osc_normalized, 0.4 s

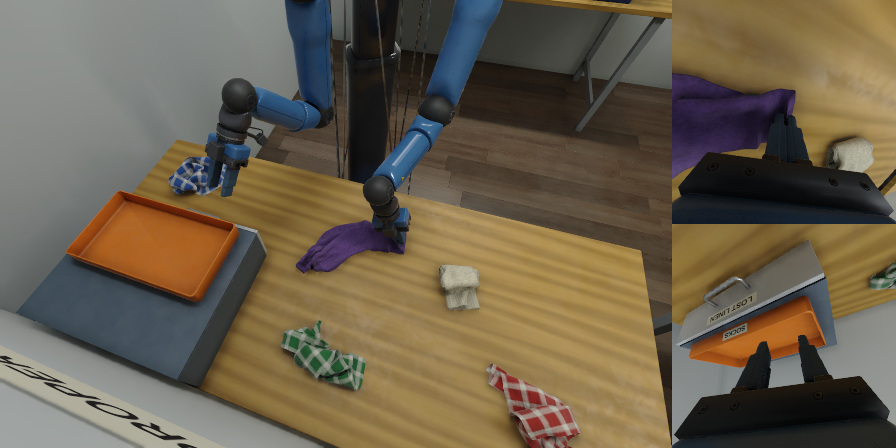R 339 -487 256, 43 -44 -79, 72 69 0, 40. L 440 -28 24, 14 33 -93, 37 86 36, 4. Base. Camera 900 -262 885, -54 5 -84, 16 99 -4

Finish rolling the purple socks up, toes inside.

[0.000, 0.000, 0.000, 0.000, 0.000, 0.000, 0.15, -0.023, -0.050, 0.032, -0.119, 0.058, -0.002, 0.07, 0.000, 0.000, 0.000]
